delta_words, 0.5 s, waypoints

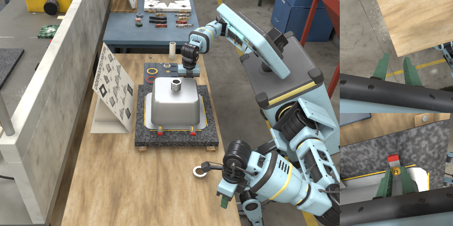R 127 991 1433, 0 100 -5, 100 0 4, 18. L 214 886 641, 0 100 0, 50 0 87, 31. Base. Camera 1076, 2 63 77, 100 -3 0

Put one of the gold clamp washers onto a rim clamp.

R down 11 close 18 L right 0 B500500500
